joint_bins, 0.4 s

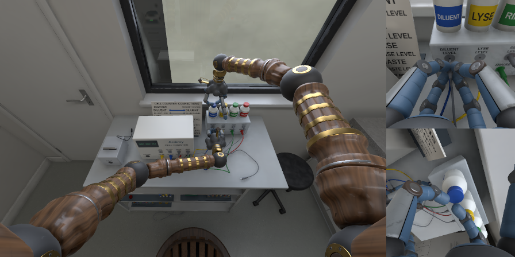R joints 16 90 -111 52 104 -73 103, 880 -138 1077, 0 2 -100, 35 -94 -2, 13, tips 0 -16 163, 143 0 160, 0 16 163, -146 0 157. L joints 8 40 -93 75 -32 -71 -128, 772 -140 925, 94 -1 -34, 23 -71 66, 7, tips 0 13 179, 14 0 179, 0 -14 178, -13 0 179. Torso joints 513. Base. Head 0 50. Camera 117 -1 1753, 64 0 -77, 0 -100 0

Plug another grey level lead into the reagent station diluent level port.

128 128 128 128 128 128 128 17 128 128 128 128 128 128 128 128 128 128 128 128 126 130 130 124 129 131 129 0 128 128 128 128 128 128 128 128 128 128 128 128 128 128 128 128 128 128
